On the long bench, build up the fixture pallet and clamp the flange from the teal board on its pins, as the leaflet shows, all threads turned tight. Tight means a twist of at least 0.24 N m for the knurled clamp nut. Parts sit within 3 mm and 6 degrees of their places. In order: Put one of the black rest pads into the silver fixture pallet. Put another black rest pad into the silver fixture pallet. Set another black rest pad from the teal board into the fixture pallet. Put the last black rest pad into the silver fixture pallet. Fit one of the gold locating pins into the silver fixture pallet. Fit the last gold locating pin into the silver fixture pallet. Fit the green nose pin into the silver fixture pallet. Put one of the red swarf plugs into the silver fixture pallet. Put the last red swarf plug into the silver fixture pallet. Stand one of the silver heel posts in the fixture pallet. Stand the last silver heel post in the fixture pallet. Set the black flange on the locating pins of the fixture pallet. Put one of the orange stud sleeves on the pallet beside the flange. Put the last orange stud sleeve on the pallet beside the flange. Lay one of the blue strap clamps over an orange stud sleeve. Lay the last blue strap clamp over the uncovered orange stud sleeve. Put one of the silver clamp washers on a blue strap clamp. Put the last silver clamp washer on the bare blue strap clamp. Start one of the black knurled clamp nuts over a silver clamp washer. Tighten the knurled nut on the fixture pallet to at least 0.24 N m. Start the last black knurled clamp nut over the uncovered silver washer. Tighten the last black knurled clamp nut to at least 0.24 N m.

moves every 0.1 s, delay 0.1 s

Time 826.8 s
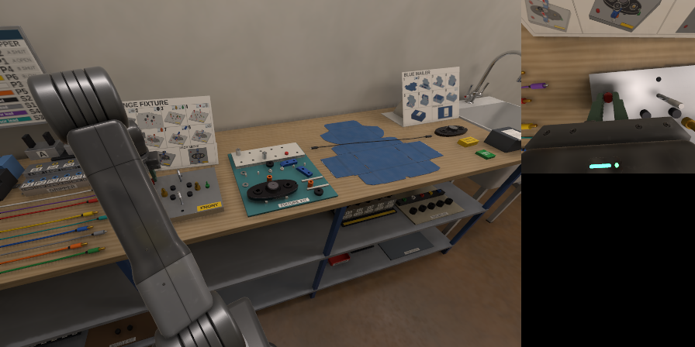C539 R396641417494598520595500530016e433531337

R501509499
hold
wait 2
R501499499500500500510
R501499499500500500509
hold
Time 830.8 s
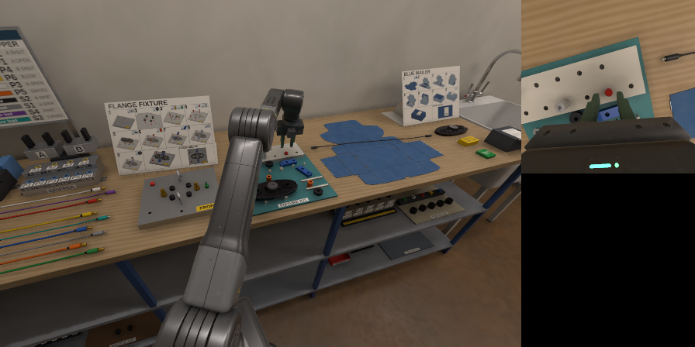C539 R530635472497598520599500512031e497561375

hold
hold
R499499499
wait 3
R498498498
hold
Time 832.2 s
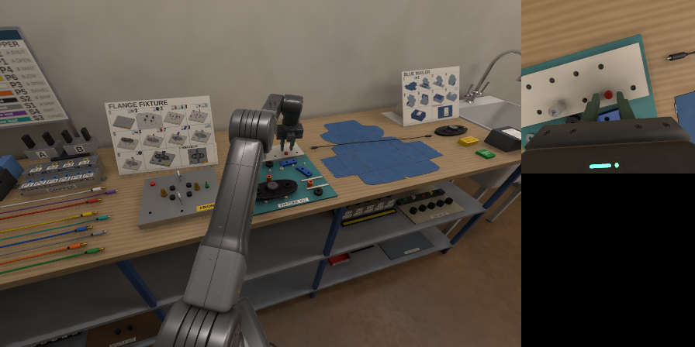C539 R530641472498598521599500512031e497563376

R500507498
hold
hold
R499499499500500500477
hold
hold
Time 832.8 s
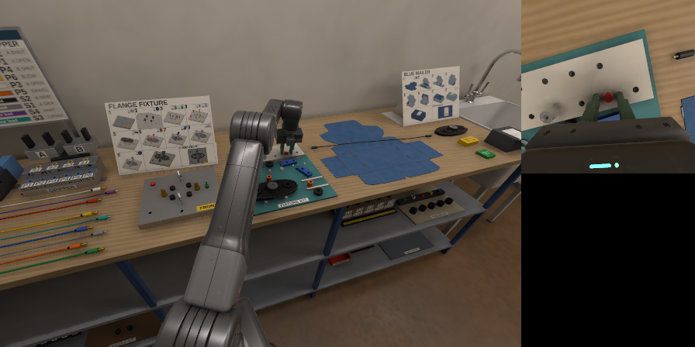C539 R530644472498598521599500512031e497564376

R500498498
hold
hold
hold
hold
R499488499
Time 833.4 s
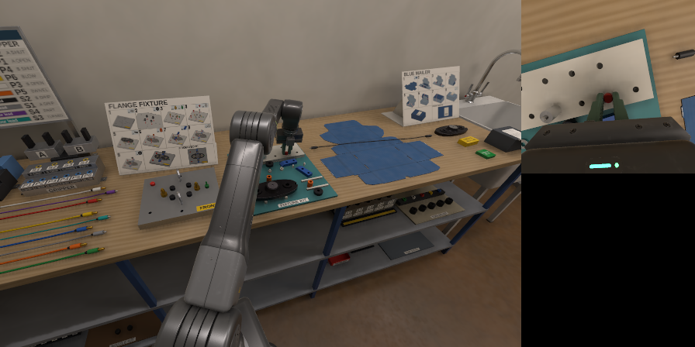C539 R530644472498598521599500512016e497564376

R498477498
R490470492
R480471484500499500500
R465475474
R453483465500499500500
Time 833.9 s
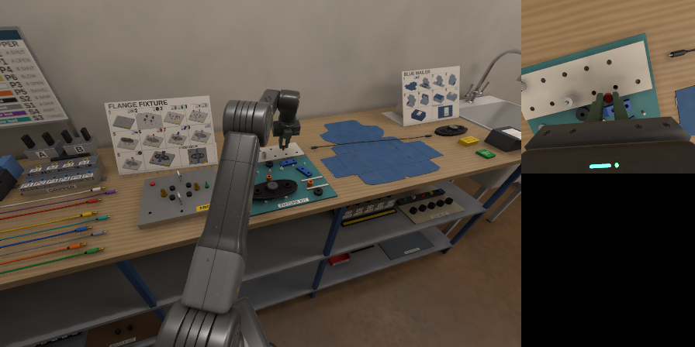C539 R522631466498598521599500513016e492551369

R446490461500498500500
R446494460
R446497460499498500500
R446498460499497500500
R446499460500497501500
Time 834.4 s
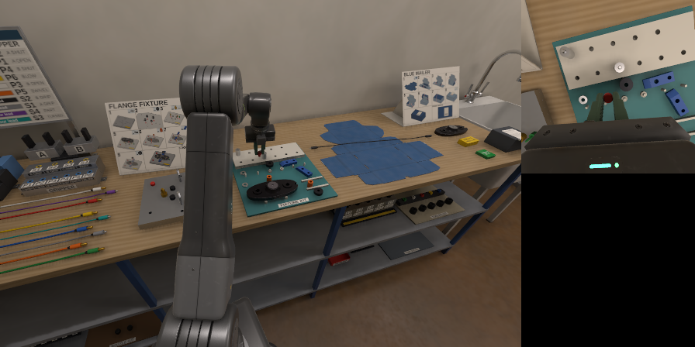C539 R494628445497598521599499517016e478530352

R446499460500497501500
R446499460500497500500
R445499460499497500500
R446499460499497500500
R446499461500497501500
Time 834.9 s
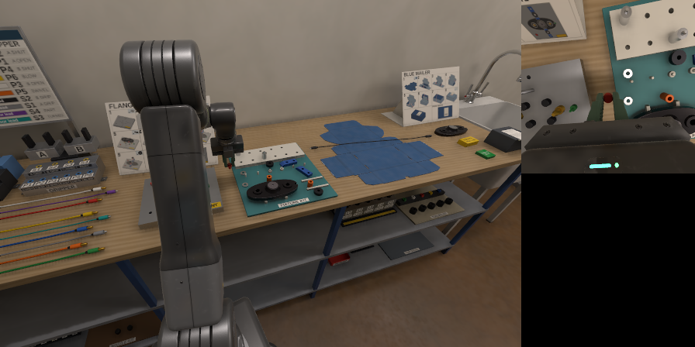C539 R468629426496598520598499521016e468521338

R446499460500497501500
R446499460500497500500
R446499461500497500500
R446499461
R446499460499498501500
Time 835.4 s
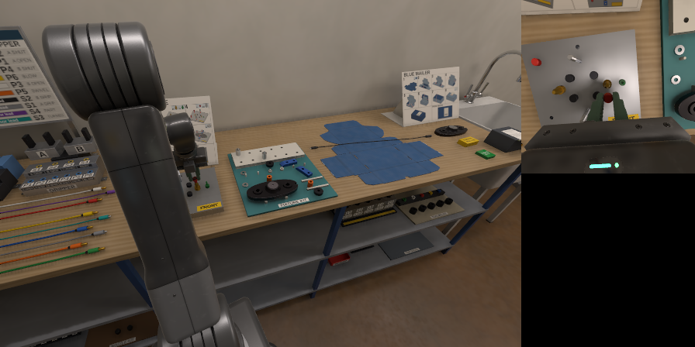C539 R439628406495598521597499526016e459515323

R447499460499497501500
R448500462
R451500464500499501500
R461499471
R473501480
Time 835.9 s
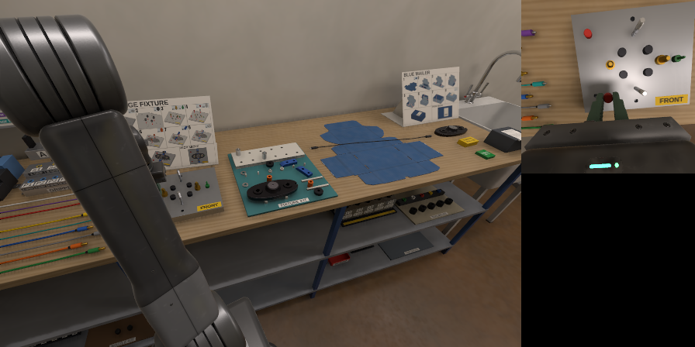C539 R412628385494598520596499529016e451512312

R486508490
R495516497
R500522500
R501522500
R501515499
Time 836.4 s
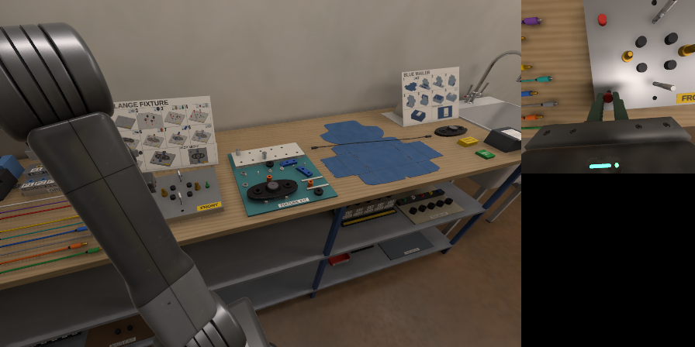C539 R407636382494598520596500529016e446514313

hold
R501500500
hold
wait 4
R502500500
hold
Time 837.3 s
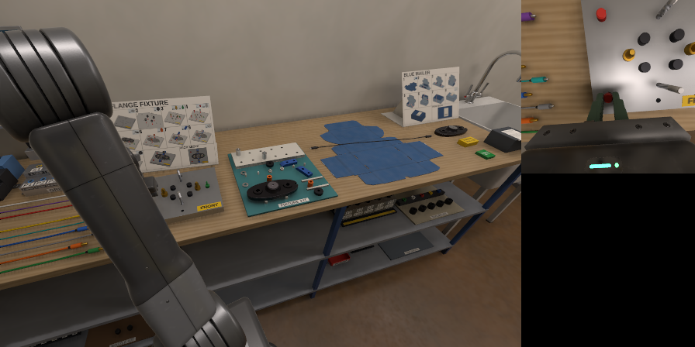C539 R407639382494598520596500529016e444515315

hold
hold
R500504499
R500508499
R501510499
R501510499
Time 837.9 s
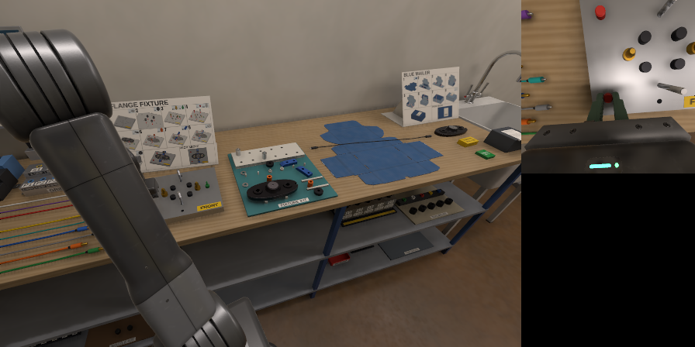C539 R407641382494598520596500529016e443516316

R501507499
hold
R501499499
hold
R501499499500499500510
R501499499500499500508
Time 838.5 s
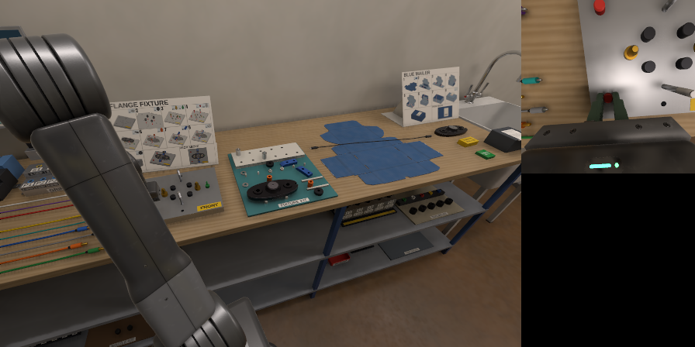C539 R407644382494598520596500529016e442517317

R501499499500500500500
hold
hold
hold
hold
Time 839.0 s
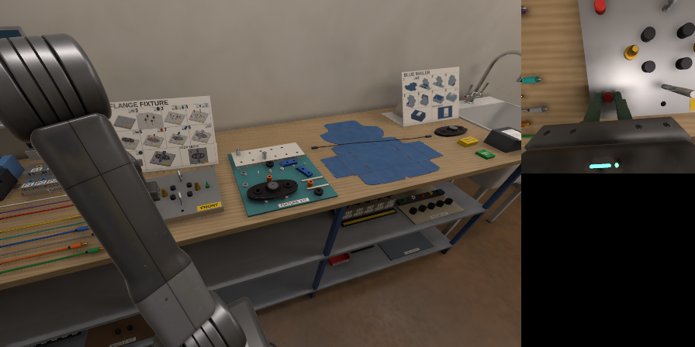C539 R407643382494598520596500530024e442517317

hold
R501489500
R503479503
R511470512
R520467524499500500511
R529472536498500499500
R535481544497500499500
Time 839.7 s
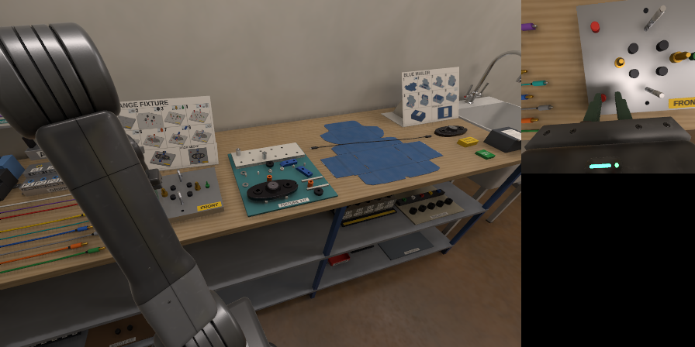C539 R411632387494598520596500530024e448514315

R538490548496500499500
R539494549496500499500
R539498549497500498500
R539499548497500498500
R539500548496500499500
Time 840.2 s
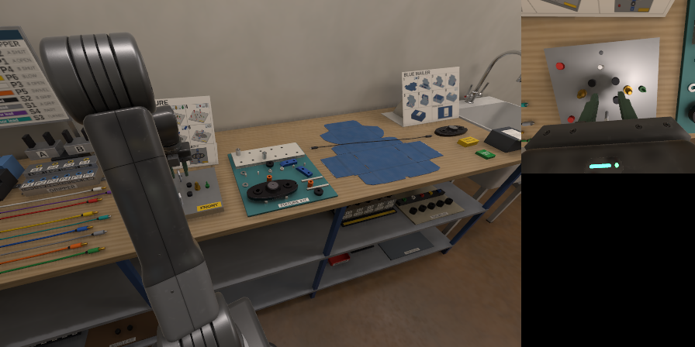C539 R431627413495599513595501530035e453519330

R539499548496501499500
R539499548497501498500
R538499548497500498500
R538500548497500498500
R539501548497500499500
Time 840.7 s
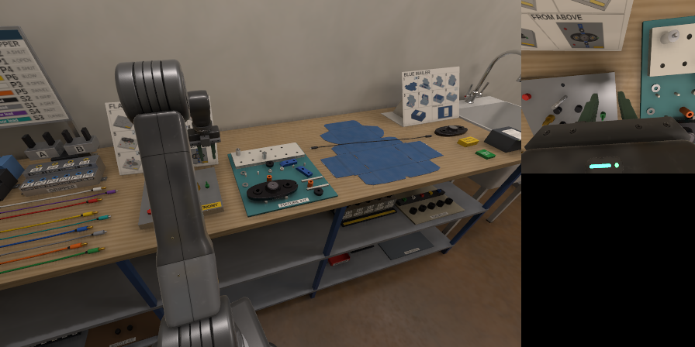C539 R451626439498600505596500529035e458531351

R538501548497500499500
R537502547498500499500
R533505542499500499500
R527507534
R516509520
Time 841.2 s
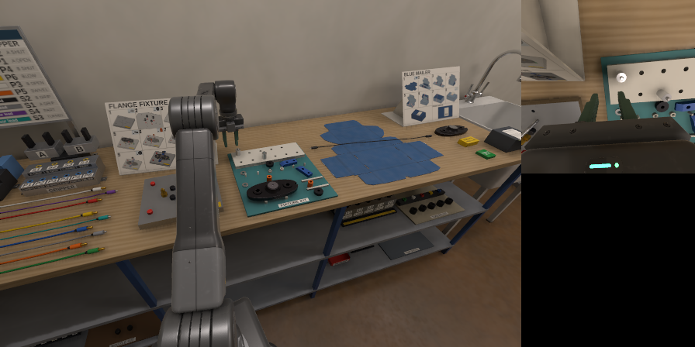C539 R472629466500600499596500529035e467560376

R506510508
R501507501
hold
R499500499
hold
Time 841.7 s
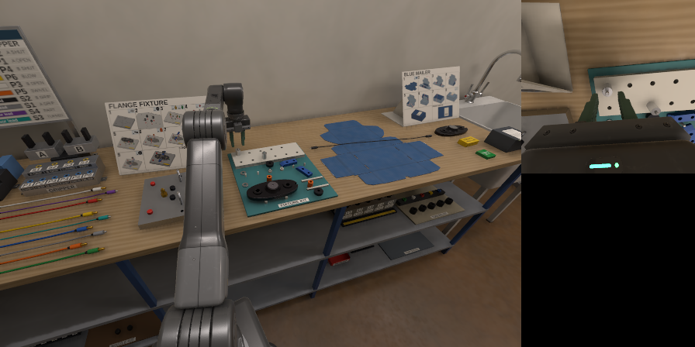C539 R475633470500600500596500529035e468564378

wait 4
R499499498
hold
R499499498
R499499498
hold
hold
R500505499
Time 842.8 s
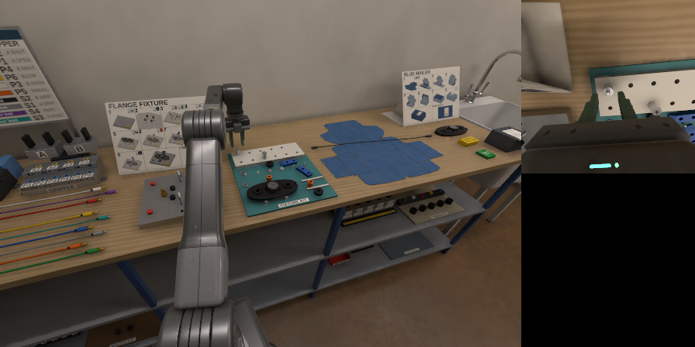C539 R475633470500600500596500529035e467564378

R500511498
R500516498
R499517499
R499515499
R499509499
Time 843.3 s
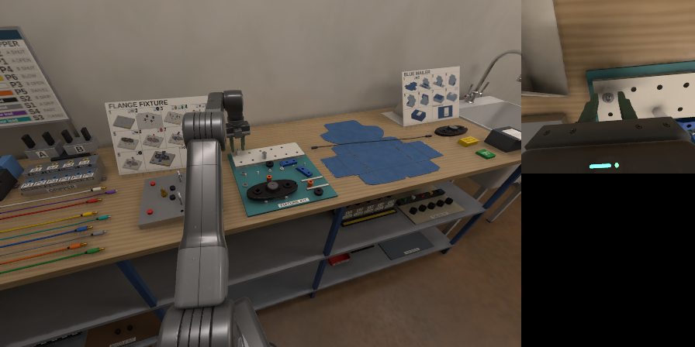C539 R475641470500600500596500529035e467566379

R500503498
hold
R500499499
R499499499500500500475
hold
hold
